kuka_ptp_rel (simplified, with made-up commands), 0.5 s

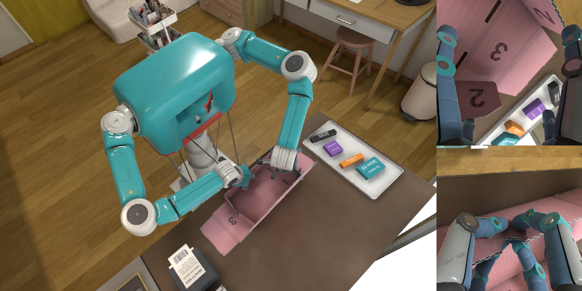R joints 75 40 -78 109 85 -56 39, 384 -10 805, -7 47 -88, 75 61 26, 0, tips 0 -11 120, 14 0 120, 0 2 121, -8 0 113. L joints 102 24 -104 75 110 -90 61, 462 122 836, -19 38 -90, -98 2 21, 126, tips 0 73 123, 73 0 123, 0 -76 122, -73 0 123. Torso joints 362. Base. Camera 741 -309 1739, -49 28 -82, 66 74 -14

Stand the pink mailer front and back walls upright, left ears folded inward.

R: PTP_REL {A1 0.02, A2 0.00, A3 0.00, A4 0.04, A5 -0.02, A6 0.00, A7 0.05}
R: GRIP(0.0)
L: PTP_REL {A1 3.87, A2 -2.37, A3 -5.02, A4 9.76, A5 -5.16, A6 3.22, A7 13.49}
L: GRIP(118.1)
L: SET_middle({middle_x 0.0, middle_y 2.8, middle_z 1.0})
